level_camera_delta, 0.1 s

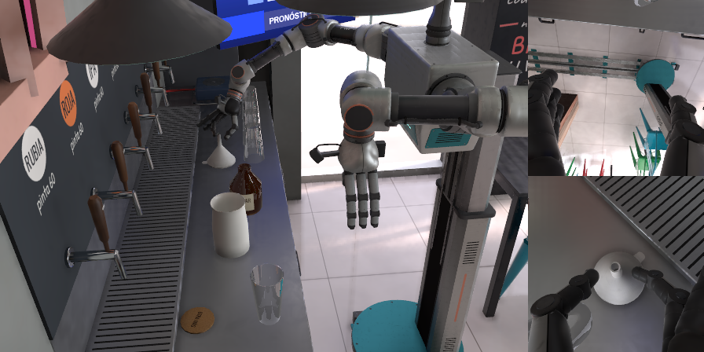R -206 891 1766, -36 77 -53, -83 1 56, 38, tips 0 -30 145, 23 101 131, 0 26 146, -23 99 132. L 165 599 865, 0 100 0, -8 0 100, 126, tips 0 76 145, 23 -74 147, 0 -74 147, -23 -74 147. Base. Camera 1008, -2 53 85, 100 4 0

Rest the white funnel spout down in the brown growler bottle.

R497505496500500500496t500501500i500502498m500499500r500503496 L500500500 B500500500
